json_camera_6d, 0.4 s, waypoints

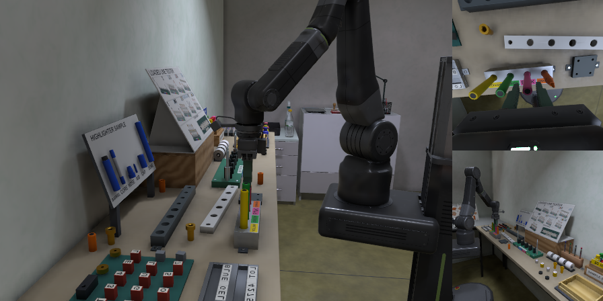R 57 78 996, -1 97 24, 12 -23 96, 34. Base. Camera 437, 0 -97 -23
{"arm": {"position": [0.057, 0.078, 0.996], "rotation": [-0.992, -0.036, 0.117, 0.122, -0.235, 0.964], "gripper": 0.034}, "base": [0.000, 0.000, 0.000]}

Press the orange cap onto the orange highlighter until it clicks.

{"arm": {"position": [0.056, 0.060, 0.991], "rotation": [-0.992, -0.039, 0.116, 0.122, -0.229, 0.966], "gripper": 0.028}, "base": [0.000, 0.000, 0.000]}
